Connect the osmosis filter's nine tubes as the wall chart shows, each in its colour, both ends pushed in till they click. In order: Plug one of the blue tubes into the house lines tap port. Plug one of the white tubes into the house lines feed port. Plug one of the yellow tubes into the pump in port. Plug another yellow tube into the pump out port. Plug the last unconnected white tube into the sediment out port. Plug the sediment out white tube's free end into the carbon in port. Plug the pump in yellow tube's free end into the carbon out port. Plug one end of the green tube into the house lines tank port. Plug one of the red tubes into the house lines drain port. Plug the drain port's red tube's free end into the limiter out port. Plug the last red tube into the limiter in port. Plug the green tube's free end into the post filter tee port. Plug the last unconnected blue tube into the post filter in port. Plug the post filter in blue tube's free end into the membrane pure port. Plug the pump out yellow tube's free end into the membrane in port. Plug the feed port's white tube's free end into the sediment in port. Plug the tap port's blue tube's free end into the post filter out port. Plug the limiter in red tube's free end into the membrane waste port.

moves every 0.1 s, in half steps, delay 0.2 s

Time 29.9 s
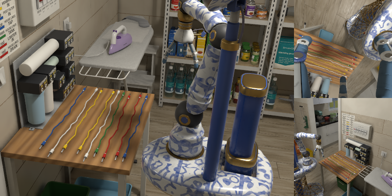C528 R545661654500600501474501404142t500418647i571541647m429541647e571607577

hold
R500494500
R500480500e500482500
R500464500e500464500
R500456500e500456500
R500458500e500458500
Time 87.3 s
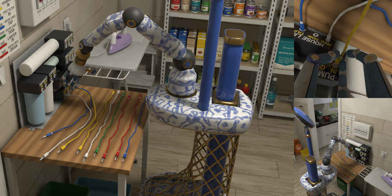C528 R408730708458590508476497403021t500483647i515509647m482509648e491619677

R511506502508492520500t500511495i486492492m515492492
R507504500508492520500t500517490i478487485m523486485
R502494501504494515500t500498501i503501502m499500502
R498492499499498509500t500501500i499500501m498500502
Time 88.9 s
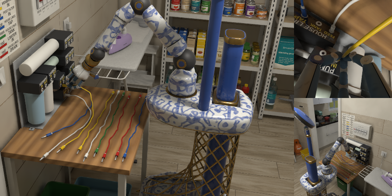C528 R406729709439579510483500401001t500490645i505505643m495505643e496616705

R481500504t500518490i482487486m518488486
R487500501t500514492i487490490m513491490
Rt500510495i491493494m508493494
Rt500506497i496496497m503496498
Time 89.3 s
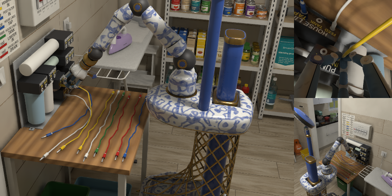C528 R403728709440579510483499401001t500489645i505505643m495505643e494616703

Rt500503499i499498500m499499501
Rt500503499m499500501
Rt500504498i494498498
Rt500506498i491496496m501499500
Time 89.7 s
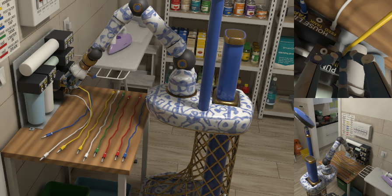C528 R403728710439579510483500401002t500489645i511505645m496503642e494616702

Rt500506497i490495495m502498499
Rt500507497i489494494m503498498
Rt500504498i492496496m501499500
Rt500502499i494497498m498500501
R492502502
R489502502t500503499i494497497m499500501
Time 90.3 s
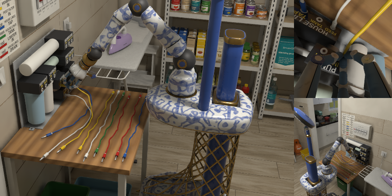C528 R403728710439579510483500401001t500491645i510505645m496503642e494617702

R488502504m499500501
Ri494496497
R496502502
R502502501
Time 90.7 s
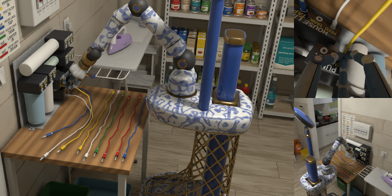C528 R402728710439579510483499401002t500491645i510506646m496504642e494617702

R509502501
R513502499t500502499
R512502501t500498500i499498499m495502502
Rt500492501i506501500m490505503
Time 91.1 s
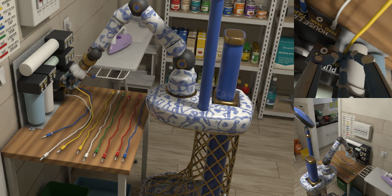C528 R403728710439579510483500401002t500491645i509507646m495504643e495616704

R506500499t500490501i510503501m489506503
R507494500t500491501i511503501
R516484498i509502501
R529472496t500499500i504501500
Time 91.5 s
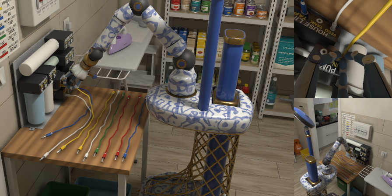C528 R404728709439579510483500401017t500483646i513509646m486508646e496616704

R542458494i500500501
R548456496498504499500i499500500
R547468502495510497500
R542486509492518494500i499500500
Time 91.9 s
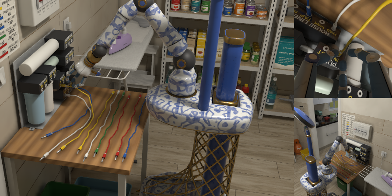C528 R411721709439579510483500402025t500480646i519510647m483510647e504608701

R538504518491526492500
R535514523488530489500
R534516525487532491500
R533516527488534492500
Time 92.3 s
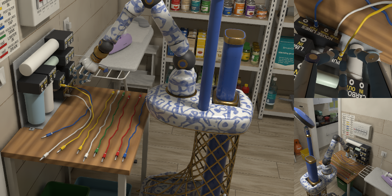C528 R421719712445582514467495406024t500480646i518510647m483510647e507605691

R533518527488534489500
R531516525488532489500
R533516527488532492500
R534518528488534492500
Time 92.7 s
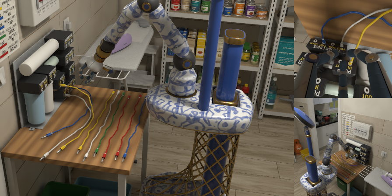C528 R428723717455587518445488417024t500480646i517510647m483510647e504607677

R533518527488534489500
R531516525488532489500
R533516527488532489500
R534516528488532489500
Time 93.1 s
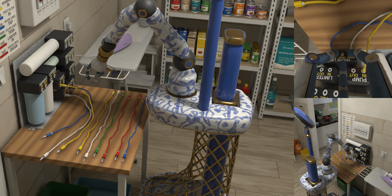C528 R436727723466592520425486435024t500480646i517510647m483510647e500611672

R533516527487532491500
R533516527487532491500
R533516527488532489500e473524497
R531516525489532491500e473524501
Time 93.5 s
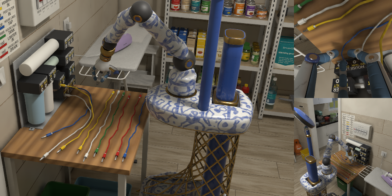C528 R444730729477596517411486458024t500480646i517510647m483510647e496615671

R532516528488532492500e476522511
R533516529487532491500e476524515
R532514528487532491500e476524518
R531514525487532491500
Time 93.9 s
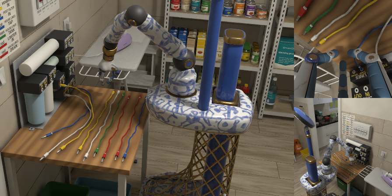C528 R451734735487598513402490483024t500480646i517510647m483510647e490620673

R534516528487532491500
R532518528488530492500
R528522523490526493500
R521524516492518494500
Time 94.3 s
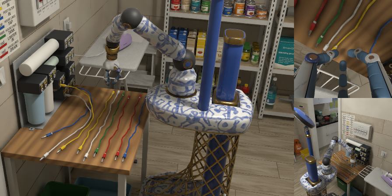C528 R459738741496600505400496508024t500480646i517510647m483510647e485625679

R511522509495510497500
R504516505
R502508501
hold
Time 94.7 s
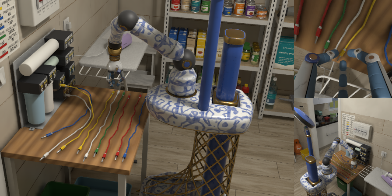C528 R463743744500600500402500520024t500480646i517510647m483510647e482629683

hold
hold
R494508501
R489520502
